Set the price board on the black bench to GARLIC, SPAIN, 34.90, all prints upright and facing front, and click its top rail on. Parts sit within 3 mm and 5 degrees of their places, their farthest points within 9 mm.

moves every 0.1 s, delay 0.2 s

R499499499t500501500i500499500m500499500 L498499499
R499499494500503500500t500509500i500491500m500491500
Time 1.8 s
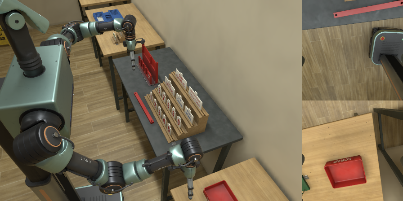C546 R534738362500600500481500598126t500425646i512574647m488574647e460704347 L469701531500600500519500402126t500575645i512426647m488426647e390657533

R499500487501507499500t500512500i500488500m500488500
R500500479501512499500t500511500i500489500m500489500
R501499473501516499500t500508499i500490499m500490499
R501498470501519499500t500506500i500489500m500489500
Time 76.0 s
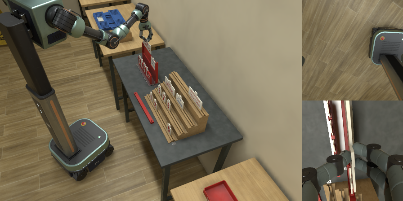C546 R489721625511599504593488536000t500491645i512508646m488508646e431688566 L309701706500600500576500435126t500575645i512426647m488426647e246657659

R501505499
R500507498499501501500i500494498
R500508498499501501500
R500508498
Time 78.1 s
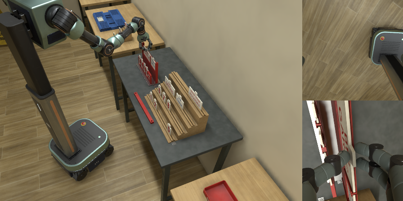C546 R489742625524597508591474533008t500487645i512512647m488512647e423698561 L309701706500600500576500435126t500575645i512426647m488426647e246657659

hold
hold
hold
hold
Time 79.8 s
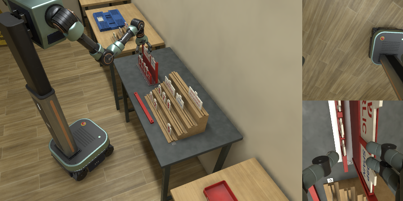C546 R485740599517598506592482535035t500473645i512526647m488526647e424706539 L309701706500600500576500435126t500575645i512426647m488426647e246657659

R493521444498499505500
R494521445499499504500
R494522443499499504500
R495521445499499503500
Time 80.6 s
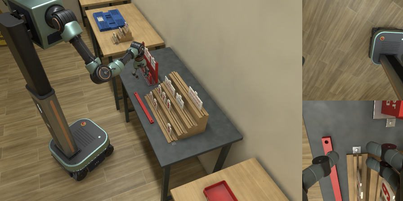C546 R480758554507600503592492538035t500473645i512526647m488526647e429696488 L309701706500600500576500435126t500575645i512426647m488426647e246657659

R502522445500499501500
R504523445500499500500
R506525447500499500500
R507524454
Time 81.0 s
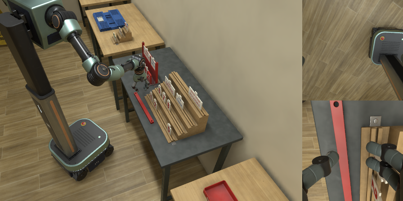C546 R481768531505600502592494540035t500473645i512526647m488526647e431679472 L309701706500600500576500435126t500575645i512426647m488426647e246658659

R505522467
R503517482
R500510493
hold
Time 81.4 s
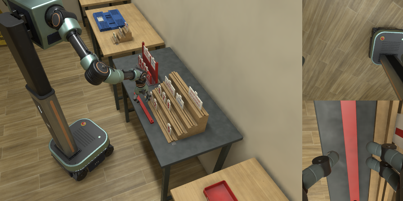C546 R483777517505600503591494540035t500473645i512526647m488526647e430677469 L309701705500600500576500435126t500575645i512426647m488426647e246658659

hold
hold
hold
hold
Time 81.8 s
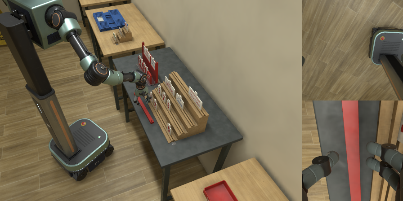C546 R483778517505600502591494540035t500473645i512526647m488526647e430678469 L309701706500600500576500435126t500575645i512426647m488426647e246658659

R500503500500499500500
R501509500
R500515500
R499517500t500504501i500495500m500495500
R499516500500500501500t500511501i500487500m500487500
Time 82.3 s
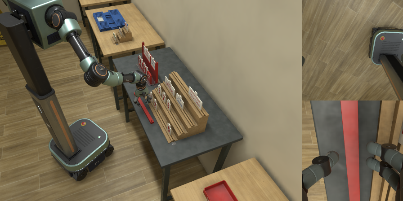C546 R483781517505600502591494541035t500473645i512526647m488526647e428682471 L309701706500600500576500435126t500575645i512426647m488426647e246658659

R500512499t500512500m500488500
R499506499500500500500t500506498i500495498m500495498
Rt500515493i500488495m500488495
R499501499t500527485i500479490m500479490
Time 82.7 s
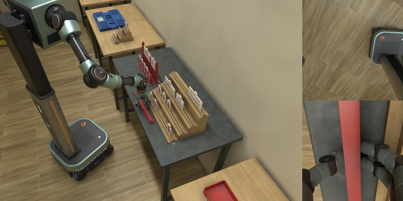C546 R483786517504600502591495541018t500481646i512517647m488517647e426687475 L309701706500600500576500435126t500575645i512426647m488426647e246658659

Rt500533480i500473487m500473487
hold
Rt500532481i500473487m500473487
hold
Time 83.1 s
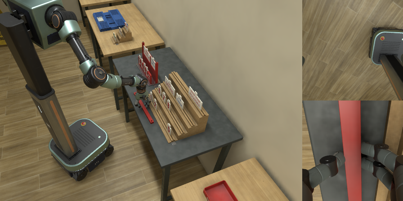C546 R483787517505600502591495541015t500484644i512516646m488516646e425688475 L309701706500600500576500435126t500575645i512426647m488426647e246658659

R500498499
R499493499
R499486501 L499499499
R496476508
R493469518
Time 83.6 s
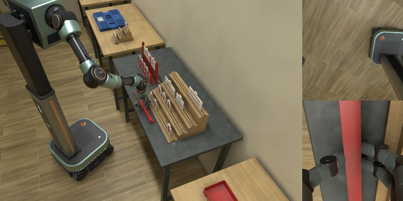C546 R483785517505600502591495541015t500484644i512516646m488516646e426685473 L309701706500600500576500435126t500575645i512426647m488426647e246658659

R490465530
R490467539500501500500
R493468546
R495470547500501500500
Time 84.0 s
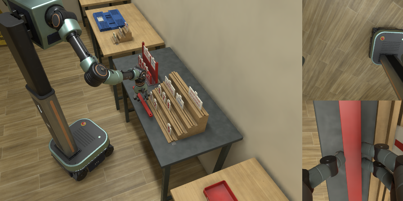C546 R480773526505600502591495541015t500484644i512516646m488516646e430681472 L309701705500600500576500435126t500575645i512426647m488426647e246658659

R498472548
R500472548
R503473548500501500500
R504473548
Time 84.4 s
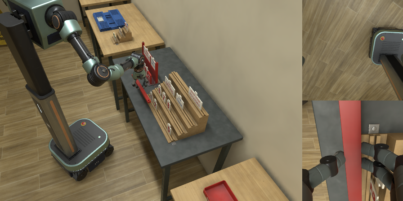C546 R479761546505600502592495540015t500484644i512516646m488516646e429692483 L309701706500600500576500435126t500575645i512426647m488426647e246658659

R506473547
R507474547
R509473548501501500500
R510474547
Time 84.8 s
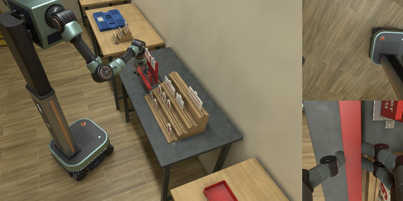C546 R481750566505600502592495539015t500484644i512516646m488516646e430702506 L309701706500600500576500435126t500575645i512426647m488426647e246657659

R511474547500501499500
R511476547
R512476548
R513477548500501500500t500531482i500472486m500472486
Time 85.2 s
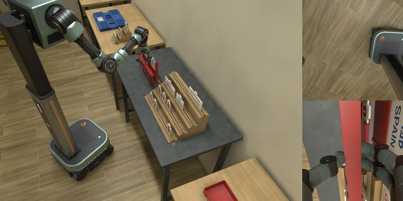C546 R486739586505600502593495538015t500484644i512516646m488516646e432703531 L309701706500600500576500435126t500575645i512426647m488426647e246657659

R513481544
R513485541
R509494529
R504502516
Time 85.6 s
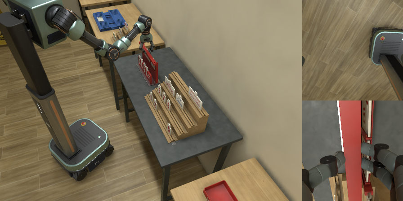C546 R491731606505600501593495537015t500484644i512516646m488516646e435694553 L309701706500600500576500435126t500575645i512426647m488426647e246657659

R501504505
hold
hold
hold
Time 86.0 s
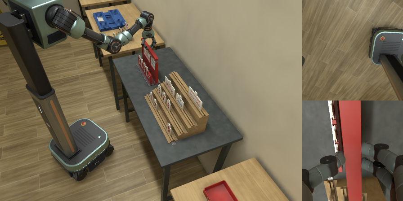C546 R493731613505600501593495537015t500484644i512516646m488516646e435691557 L309701706500600500576500435126t500575645i512426647m488426647e246657659

hold
hold
R501502498500500501500
R502504498
R502505498501500502500
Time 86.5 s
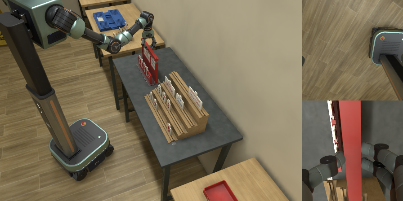C546 R493731613505600502593495537015t500484644i512516646m488516646e435691557 L309701706500600500576500435126t500575645i512426647m488426647e246657659

R501506498
R501508498
R500510498
R499511498
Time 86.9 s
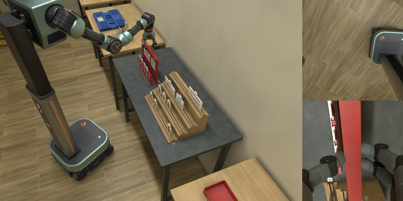C546 R494734613503600502593496537015t500484644i512516646m488516646e436691557 L309701706500600500576500435126t500575645i512426647m488426647e246657659

R500512498
R500514498
R500517498
R500518498t500532481i500473488m500473488
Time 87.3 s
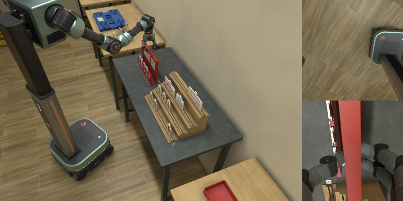C546 R494737613504600503593495537015t500483644i512516645m488515645e436691557 L308701706500600500576500435126t500575645i512426647m488426647e246657659

R500517498
hold
hold
R500509498
